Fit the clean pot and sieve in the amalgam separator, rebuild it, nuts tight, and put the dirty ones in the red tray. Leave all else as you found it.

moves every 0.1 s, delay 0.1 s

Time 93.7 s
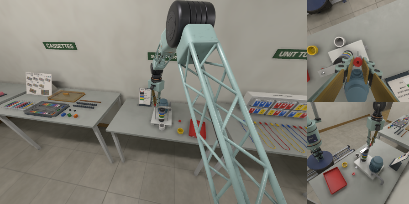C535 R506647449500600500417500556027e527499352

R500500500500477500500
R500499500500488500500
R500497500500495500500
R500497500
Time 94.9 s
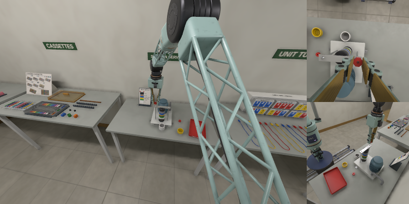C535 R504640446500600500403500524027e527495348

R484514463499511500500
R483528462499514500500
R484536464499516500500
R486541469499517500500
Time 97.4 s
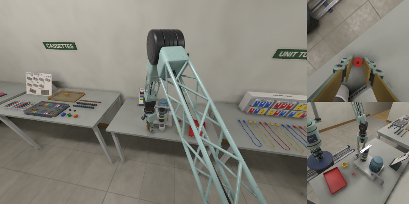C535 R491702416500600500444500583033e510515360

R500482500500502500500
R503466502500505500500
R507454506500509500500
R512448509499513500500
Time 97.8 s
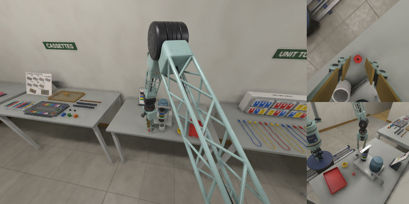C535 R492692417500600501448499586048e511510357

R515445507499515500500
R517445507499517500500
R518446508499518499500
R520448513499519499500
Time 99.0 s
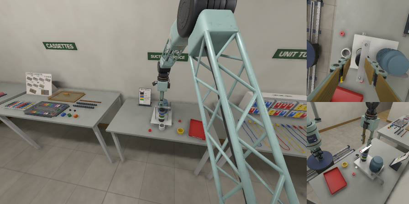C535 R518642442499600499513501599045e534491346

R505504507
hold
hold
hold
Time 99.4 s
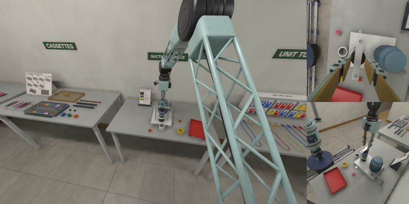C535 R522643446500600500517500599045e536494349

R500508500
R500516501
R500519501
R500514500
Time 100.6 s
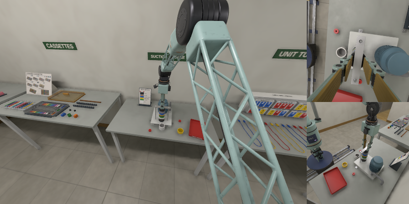C535 R522650446500600500517500599036e535497352

hold
R500498500
R500490500
R500479500
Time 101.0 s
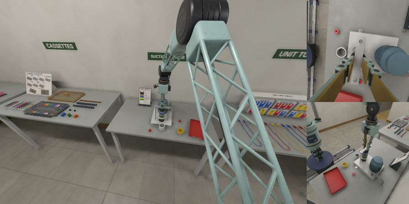C535 R522650446500600500517500599025e535497352

R498472500
R495472499500502500500
R483478494500505500500
R470487489499508500500
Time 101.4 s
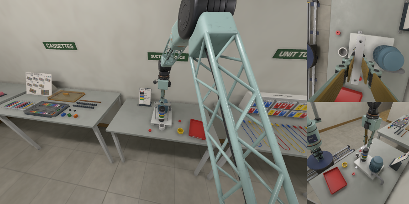C535 R521640446500600500518500598025e535492347

R458503487499511500500
R452517487499513500500
R453530490500514500500
R457537495500516501500
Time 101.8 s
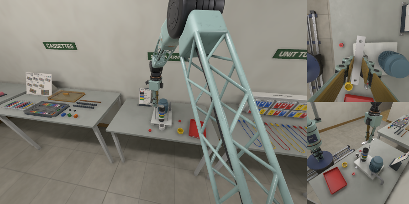C535 R502642441501600500535500594025e527491345

R461543500500517501500
R464545503500517502500
R467547505501517501500
R471549506502517501500
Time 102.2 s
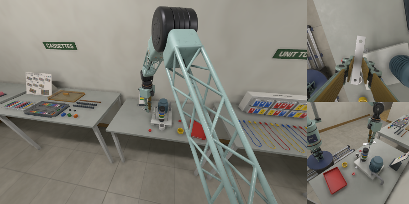C535 R488657440501600499555500584025e515502352

R475552507502516501500
R479553507502515502500
R484554507501514502500
R489554505501512501500
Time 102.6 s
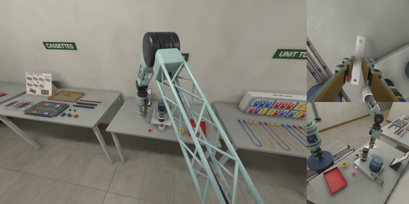C535 R475681443501600499575500566025e506517360

R494546504502509501500
R498535501502506501500
R500522500
R501515500
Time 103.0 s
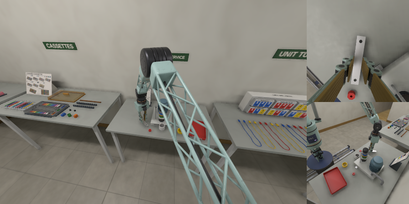C535 R473699444501600500582500557025e502530367

R501506501
R500501501
hold
R500501500
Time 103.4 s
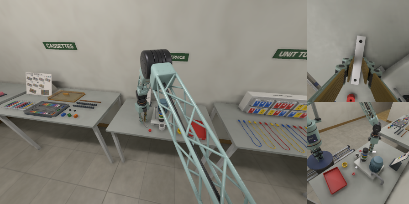C535 R473702444500600500582500557025e502532368

R500501500500500500510
R500501500500500500506
hold
hold
hold
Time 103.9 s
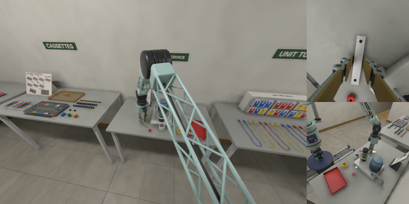C535 R473702444500600500582500557034e501533368

hold
R500498500500500500515
R501489500
R502477502
R506463506
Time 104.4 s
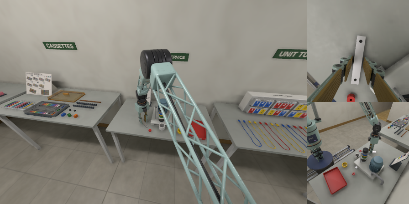C535 R473701444500600500582500557043e502531367

R511455510500499500500
R518453515
R524454517499499500511
R528457517
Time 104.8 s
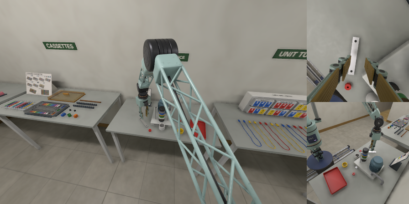C535 R477683449500600501582499558046e507521364

R530457514499498500521
R531457510
R532458506500498499515
R533457501
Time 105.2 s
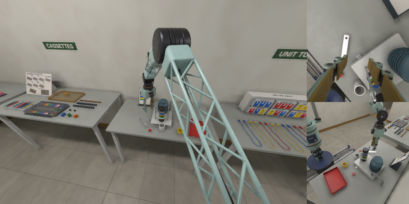C535 R490665454499600500580501560067e516513361

R535458494499499499500
R537462488499499499500
R539469484499499499500
R540483484499499499500
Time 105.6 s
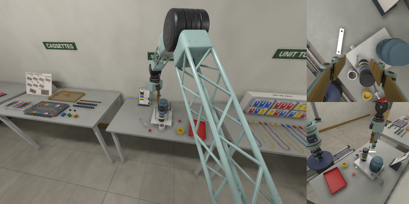C535 R504647452499600501579500561078e526501353

R538497487
R529509492499499499500
R518512496
R508509499499500499500
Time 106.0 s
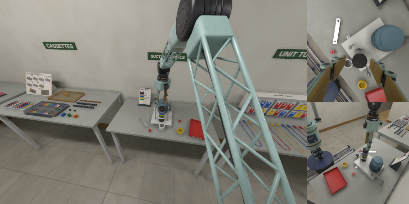C535 R519644447499600501578500562078e535494349

hold
hold
hold
R499511499
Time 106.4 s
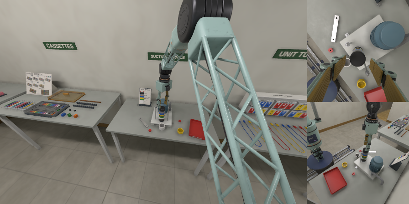C535 R522646447500600500578500562078e536495350

R499522499
R500531500
R500532500
R500532500
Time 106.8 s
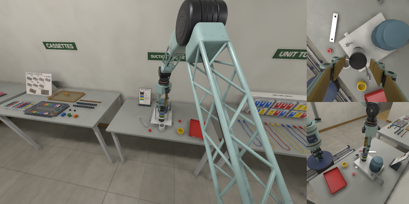C535 R521654446500600500578500562078e535498353

R500531500
R500526500
R500518500
R500510500
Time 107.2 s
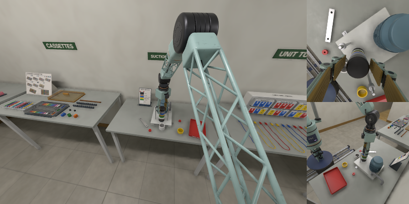C535 R521667446500600499578500562078e534505358

hold
hold
R500499500500500500470
R500500500
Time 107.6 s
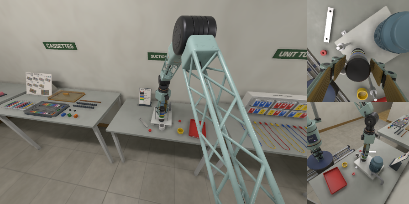C535 R522669446500600500578500562078e534506359

hold
hold
hold
hold
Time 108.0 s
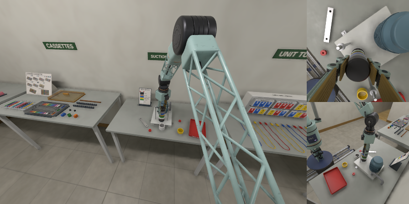C535 R522669446500600500578500562056e534506359

R500499500
R500492500
R499484499500500500490
R494480494
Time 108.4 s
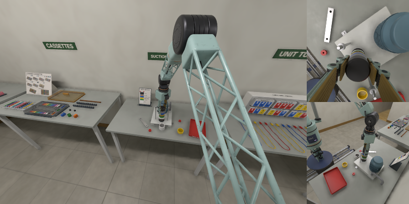C535 R522667446500600500578500562056e534505359

R489481488
R487482478
R490481470
R501489465
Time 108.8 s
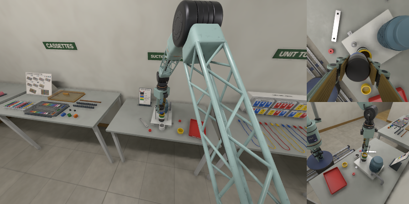C535 R517659440500600501578499562055e532498353

R515499465
R530509469
R540516472
R544520477
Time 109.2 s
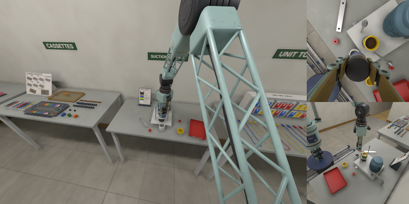C535 R523659427500600501578499562055e535489345

R545523481
R545525485
R544526487
R544527488
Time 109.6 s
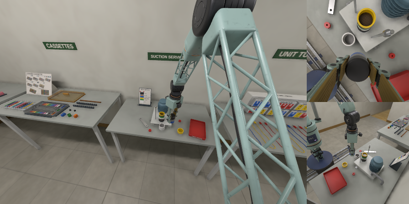C535 R541668419499600500578501562055e546490347

R543529490
R539531491
R534531493
R523525495
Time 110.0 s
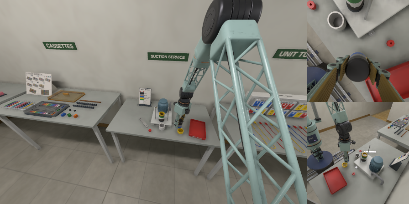C535 R561683414499600499578501562055e558496352

R512520498
R503510499
hold
hold
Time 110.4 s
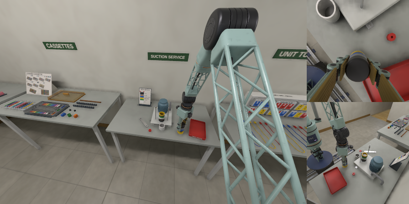C536 R566690412500600500578500562055e562501357

hold
R500503499
R501505499
R501506500
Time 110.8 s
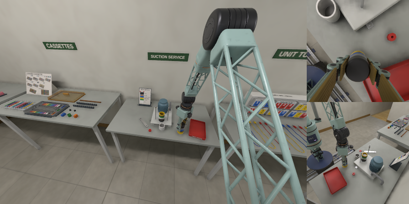C535 R566690412500600500578500562055e562502357

R500505500
R500505500
R500506500
R500505500
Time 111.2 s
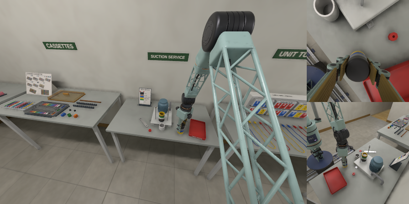C535 R566693412500600500578500562055e562503358

R500505500
hold
hold
R500501500500500500510
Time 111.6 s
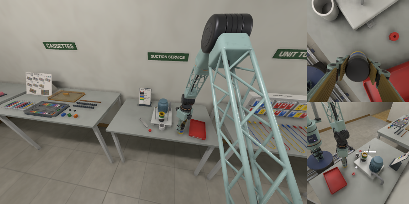C535 R566694412500600500578500562055e562505359

R500501500500500500507
hold
hold
R500498500501500500515
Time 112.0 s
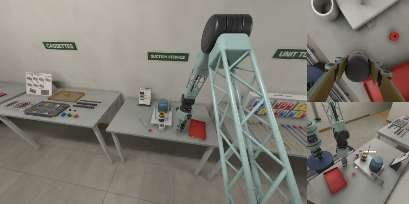C535 R566695412500600500578500562063e562505359

R500489500
R500477500500500500500
R500465500
R499459501
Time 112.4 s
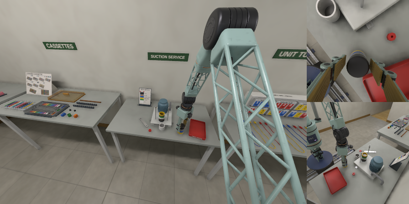C535 R566688412500600500578500562078e562501357

R494458506
R489461514
R481466525
R475470533
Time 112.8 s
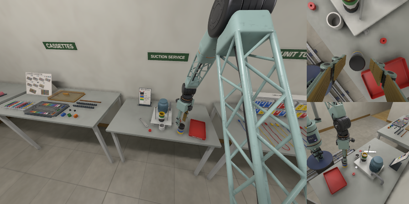C535 R564673415500600501578499562078e560491347

R469476539
R467480541
R464485541
R462489540
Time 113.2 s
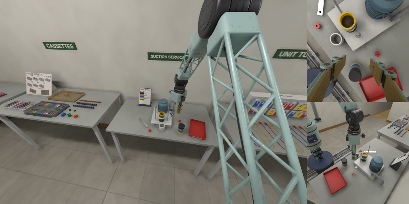C535 R550660432501600499578500562078e552492349

R458495536
R456499531
R455508521
R458515510
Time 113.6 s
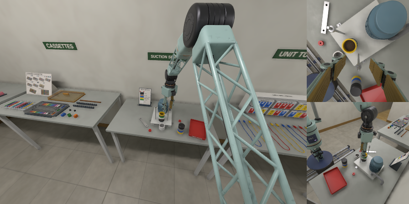C535 R533658446501600499578500562078e542499355

R470518500
R483516496
R493510496
hold
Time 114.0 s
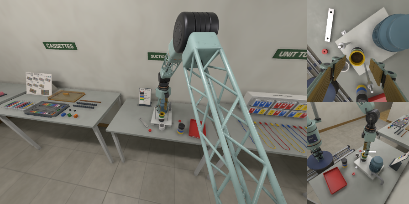C535 R522664447501600499578499562078e534504358

hold
hold
R500507500
R500514499
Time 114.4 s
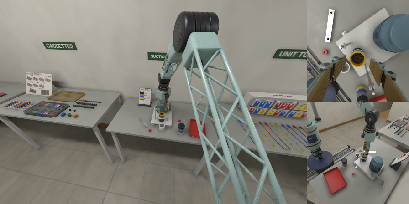C535 R522665446500600500578500562078e534504358

R500519500
R500518500
R500514500
R500511500
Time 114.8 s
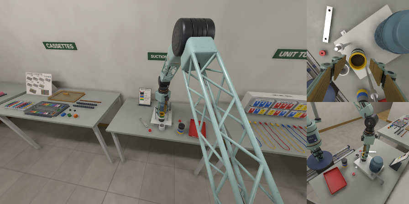C535 R522672446500600500578500562078e534507360

R500506500
hold
hold
R500499500500500500471
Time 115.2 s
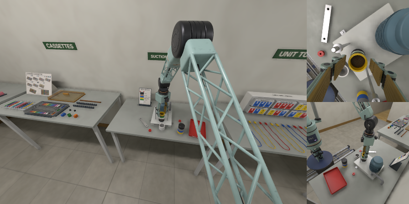C535 R522675446500600500578500562078e534509362

hold
hold
hold
hold
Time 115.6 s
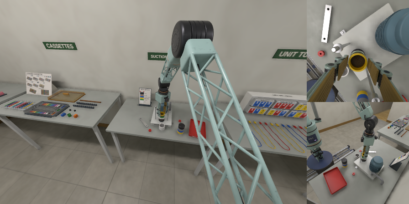C535 R522674446500600500578500562057e534509362

hold
R500499500
R500490500
R500478500500500500490
